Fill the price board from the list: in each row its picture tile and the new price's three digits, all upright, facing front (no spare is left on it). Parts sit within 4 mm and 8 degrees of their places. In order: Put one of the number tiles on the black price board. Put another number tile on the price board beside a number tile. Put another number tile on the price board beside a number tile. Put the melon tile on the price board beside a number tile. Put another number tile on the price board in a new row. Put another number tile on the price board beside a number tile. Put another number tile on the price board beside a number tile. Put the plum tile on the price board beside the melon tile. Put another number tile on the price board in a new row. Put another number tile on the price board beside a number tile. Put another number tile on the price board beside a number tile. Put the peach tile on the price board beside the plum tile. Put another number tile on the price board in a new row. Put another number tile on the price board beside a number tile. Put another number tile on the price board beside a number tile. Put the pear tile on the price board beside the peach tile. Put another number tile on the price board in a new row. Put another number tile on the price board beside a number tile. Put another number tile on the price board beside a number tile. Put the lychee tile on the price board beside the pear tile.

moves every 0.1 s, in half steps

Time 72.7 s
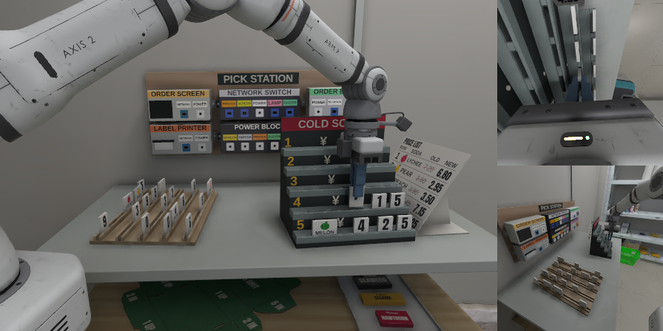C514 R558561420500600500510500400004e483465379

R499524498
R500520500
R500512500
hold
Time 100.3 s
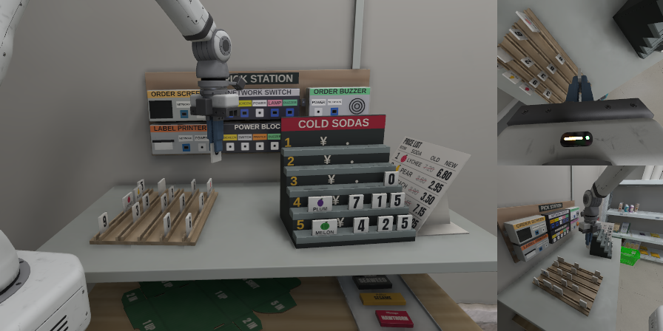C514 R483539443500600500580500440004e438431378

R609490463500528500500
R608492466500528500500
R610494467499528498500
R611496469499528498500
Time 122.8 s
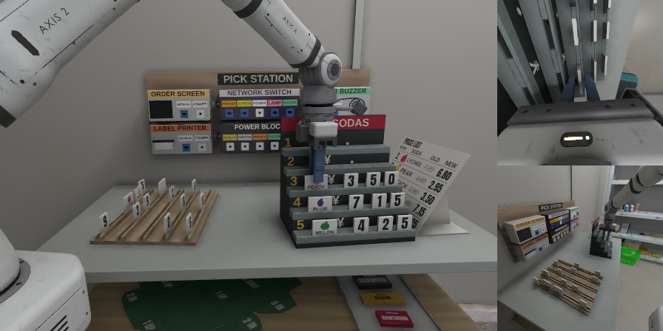C514 R537552427500600500510500401019e470450380

R485446489500490497500
R462454490500484497500
R432464501502478496500
R411480517500474494500
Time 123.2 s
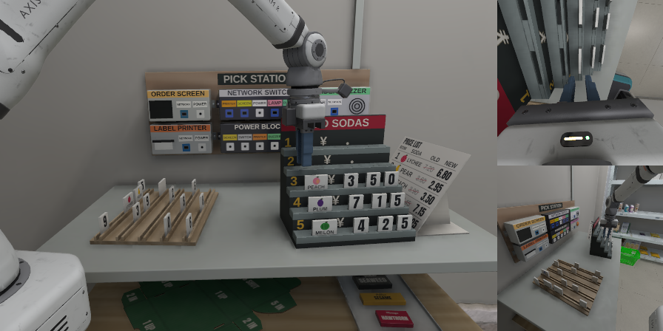C514 R527544426503600501522500403019e462442377

R399492528500472494500
R397502534502472496500
R397508537502472496500
R397514540502472496500
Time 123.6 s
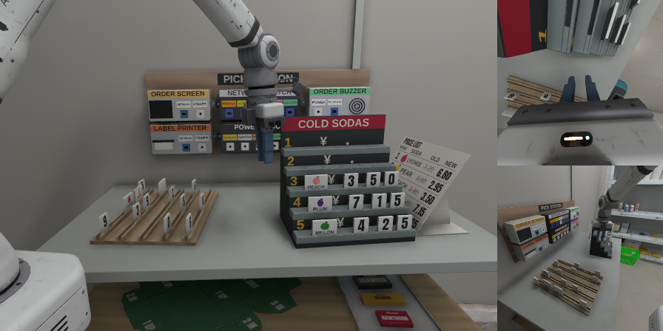C514 R507544434507600502541499409019e450435377

R397516543502472496500
R399518546505472496500
R401520545505472496500
R402522546505472496500
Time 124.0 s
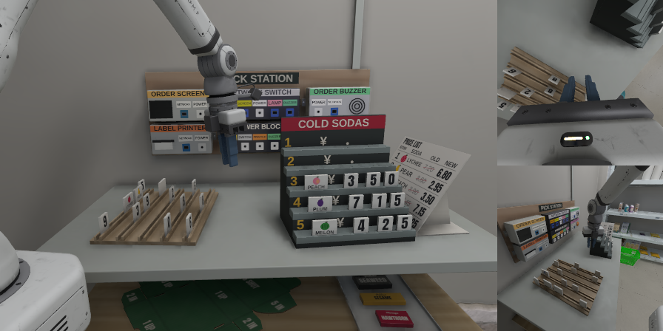C514 R486548443509599506559499419019e440432379

R402524549503472497500
R402524552503472497500
R402524552505472496500
R403524550505472496500
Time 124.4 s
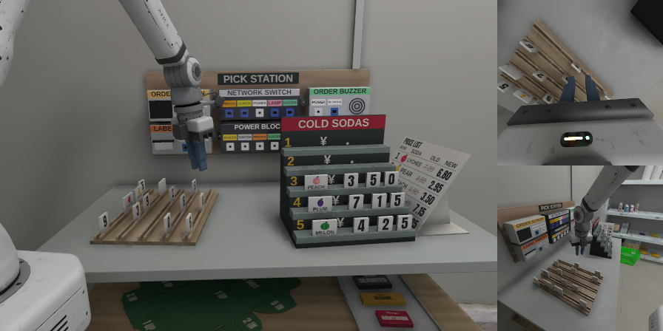C514 R466553453511599510573499432019e432432384

R406524553506472498500
R406526556504472499500
R407526558506472498500
R405526559506472498500
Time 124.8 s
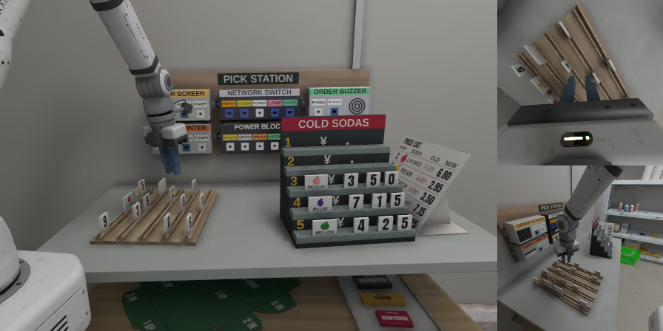C514 R447558465510598516585499448019e425435391

R408526562506472498500
R411526565504472499500
R413526568504472499500
R418524567507472499500
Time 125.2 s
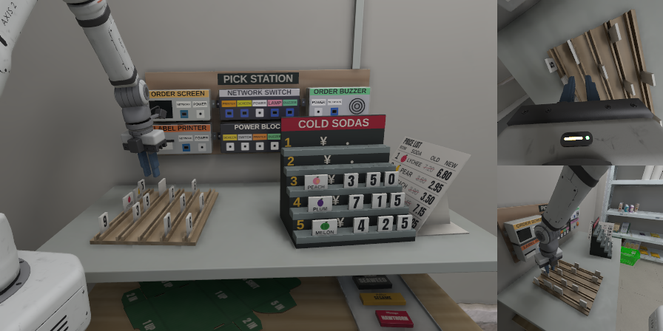C514 R430564479508598520594499466019e417440400

R428520566507472499500
R444516557506474500500
R462510544504478499500
R478506527503486500500
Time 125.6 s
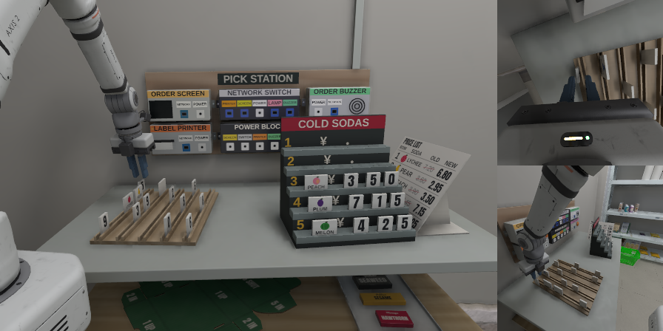C514 R419567489506597525598499482019e412446406

R492500512503494500500
hold
hold
hold
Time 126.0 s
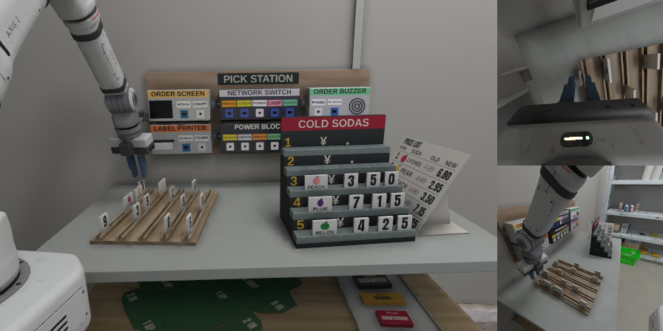C514 R419567490505597526599499483019e412447407

R501518502
R501534502
R501540502
R501532502
